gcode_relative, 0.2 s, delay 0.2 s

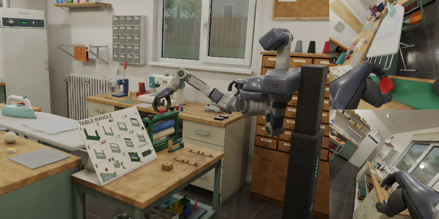R 461 -419 281, 55 -20 -81, 76 -28 58, 40, tips 15 19 124, 24 74 125, 6 74 125, -10 41 66, -22 39 59. L 660 101 220, -1 0 -100, -79 -62 1, 38, tips 15 -20 124, 24 -73 125, 6 -74 125, -10 -40 61, -21 -40 56. Base. Camera -434 1604 644, 57 -79 -22, -81 -59 3

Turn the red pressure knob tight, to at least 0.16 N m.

T1 G91 G1 X0.0 Y0.0 Z0.0 A0.0 B0.0 C0.0 S39.6
T2 G91 G1 X0.8 Y-0.1 Z0.0 A-0.1 B0.2 C-23.1 S22.9
T2 M100 (ring) 0.0 -1.0 -1.5
T2 M100 (little) 0.0 -0.5 -1.2
